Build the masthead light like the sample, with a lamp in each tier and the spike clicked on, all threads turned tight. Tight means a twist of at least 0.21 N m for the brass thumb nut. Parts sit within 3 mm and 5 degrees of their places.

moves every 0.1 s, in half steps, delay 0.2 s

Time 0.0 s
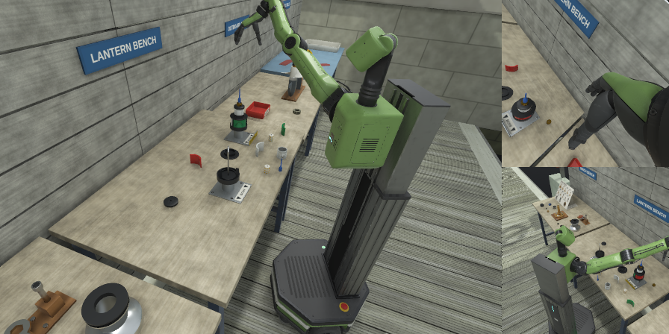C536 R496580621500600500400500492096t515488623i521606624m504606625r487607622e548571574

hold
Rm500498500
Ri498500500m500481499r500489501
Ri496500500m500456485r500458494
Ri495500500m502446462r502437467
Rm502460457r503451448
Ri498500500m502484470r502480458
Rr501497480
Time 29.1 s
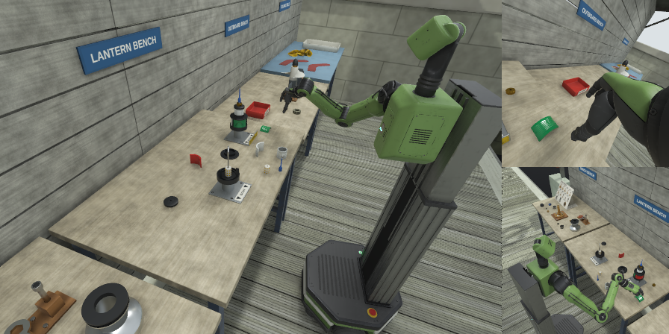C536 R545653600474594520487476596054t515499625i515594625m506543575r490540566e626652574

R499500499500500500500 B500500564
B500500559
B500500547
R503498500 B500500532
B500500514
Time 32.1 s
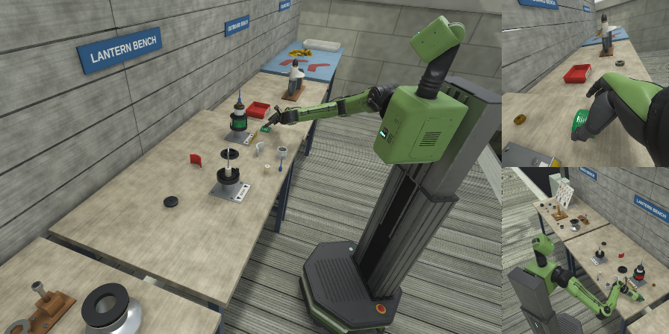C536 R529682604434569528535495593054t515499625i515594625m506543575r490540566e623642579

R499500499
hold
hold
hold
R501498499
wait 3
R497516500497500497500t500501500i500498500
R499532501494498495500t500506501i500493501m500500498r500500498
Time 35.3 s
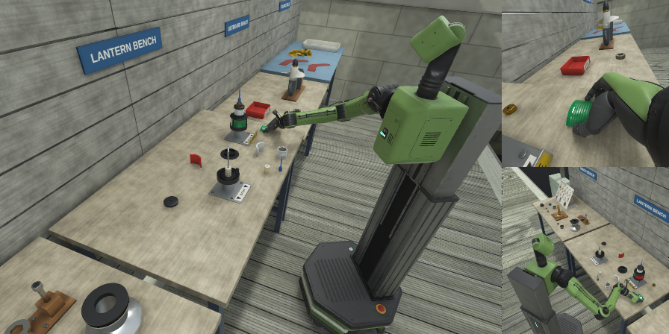C536 R529691604436573524534499594038t517510624i515583625m506544573r490540565e623647575

hold
Rm500500497r500501497
hold
Rm500500497
R501500501
R501498501
R500494500501500501500
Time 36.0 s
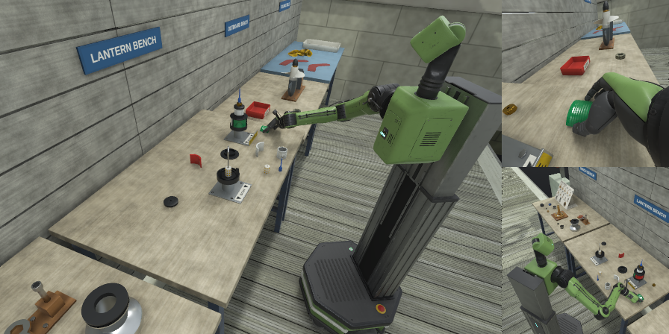C536 R529691604436573524534499594037t517511625i516582626m506544567r490541559e623647575

R500492500
R500488500503500500500t499508499i500493499m500501500r500501499
R500488500t499508499i500493499
R500492500t500508499i500493499
Rt500506500i500494500
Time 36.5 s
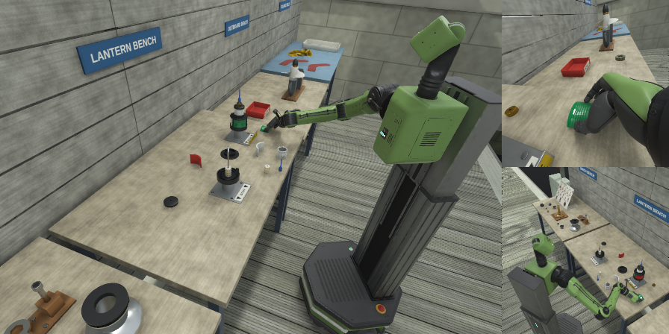C536 R529689604436573525534498594030t516515624i516577625m506544566r490542559e623646576

Rt499505500i500495500
hold
R499500501500500500500
R499494501t499499500i500501500m500499502r500499502
R499488499503500500500t500491500i500509500m500499505r500499505
R498476496504500498500t500485500i500515500m500500506r500499506
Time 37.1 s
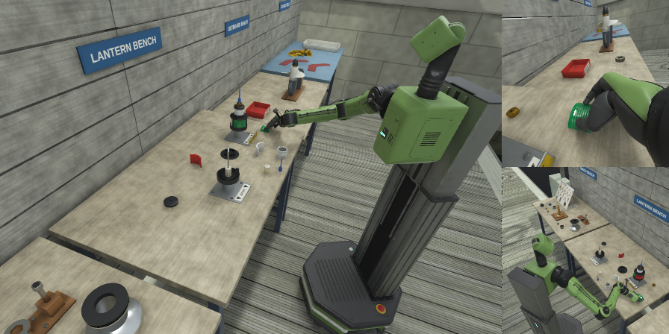C536 R529688604436572525534497594020t516522624i515570625m506545566r490542558e623645576

R495466490506498497500i500513500m500500506r500499505
R486464476507488490500m500500504r500499503
R479468464508480480500
R476474458508478477500r500500501
R474478457508476477500
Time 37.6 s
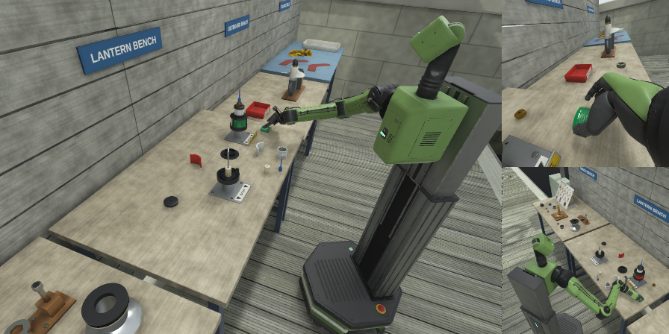C536 R527681602437573526531492595041t515509624i515585625m506544574r490540565e622643577

R476478458508474477500
R479476458508474477500
R480474460509474478500
R482472461509474478500
R482472461509474478500
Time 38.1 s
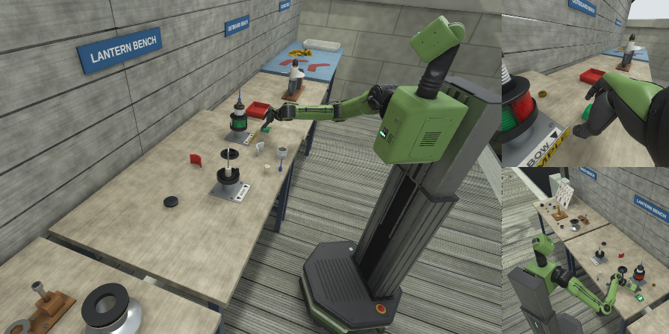C536 R521675590450584519505481598042t515508624i515586625m506544574r490540566e616647574

R482472461509474481500
R483470462509474481500
R487468464512474481500
R487468464512474481500
R489468465511474483500
